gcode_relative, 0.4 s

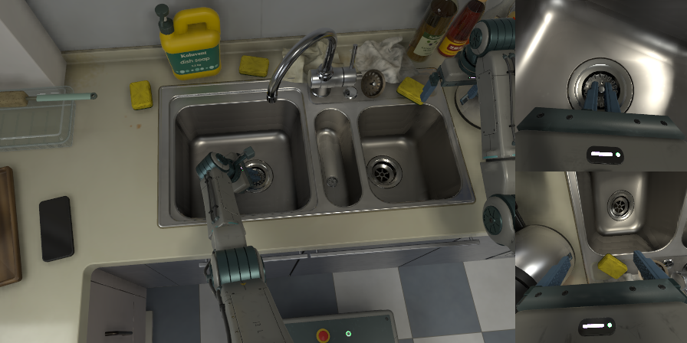R 724 -239 940, 0 0 -100, 0 100 0, 110. L 664 247 638, 17 -54 -82, -95 -31 0, 10. Camera 216 277 1798, 37 -3 -93, -8 -100 0

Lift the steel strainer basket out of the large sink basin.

T1 G91 G1 X0.6 Y-0.4 Z26.9
T2 G91 G1 X-0.2 Y-0.7 Z26.8 A0.0 B0.0 C0.0 S0.0
